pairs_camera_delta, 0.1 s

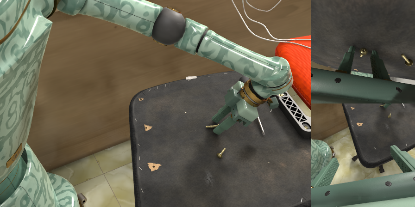R -41 232 677, 19 -14 97, 97 -13 -21, 110. L 170 57 1027, -57 60 57, -1 68 -73, 34. Camera 1300, 1 -73 -69

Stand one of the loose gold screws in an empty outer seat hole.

R: position x=+0 y=+0 z=+0 | L: position x=-1 y=+0 z=+0 grip=-27
